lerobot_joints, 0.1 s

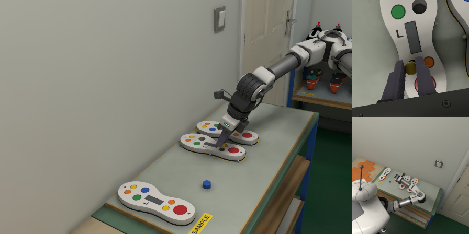R joints 32 103 -92 130 -105 74 -102, 628 242 72, 36 17 -92, 42 -91 0, 17. Torso joints 571. Base. Camera -97 833 623, 78 -45 -44, -53 -85 -5
{"j1.pos": 31.6, "j2.pos": 102.7, "j3.pos": -91.6, "j4.pos": 129.8, "j5.pos": -104.6, "j6.pos": 74.3, "j7.pos": -102.5, "grip.pos": 16, "t1.pos": 570.6, "forward.pos": 0.0, "left.pos": 0.0, "turn_left.pos": 0.0}

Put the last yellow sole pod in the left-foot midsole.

{"j1.pos": 31.4, "j2.pos": 102.2, "j3.pos": -92.6, "j4.pos": 129.8, "j5.pos": -105.7, "j6.pos": 73.9, "j7.pos": -102.0, "grip.pos": 9, "t1.pos": 570.6, "forward.pos": -0.1, "left.pos": -0.3, "turn_left.pos": 0.0}
